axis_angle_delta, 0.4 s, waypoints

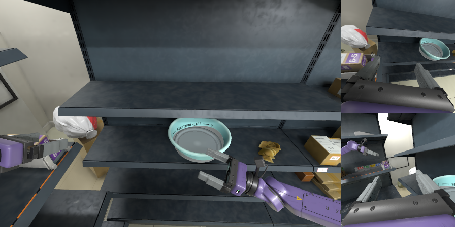R 465 -119 971, 40 90 15, 91 -41 1, 94. L 457 356 1081, 83 -22 -51, -26 -97 0, 94. Base. Head 0 34. Camera 129 0 1400, 83 0 -56, 0 -100 0

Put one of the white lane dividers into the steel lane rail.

right position: 0.7 0.0 -0.4; rotation: -0.02 1.00 -0.02 0.4; gripper: 9.4
left position: 0.7 0.0 -0.4; rotation: -0.02 1.00 -0.03 0.4
base: 0.0 0.0 2.8
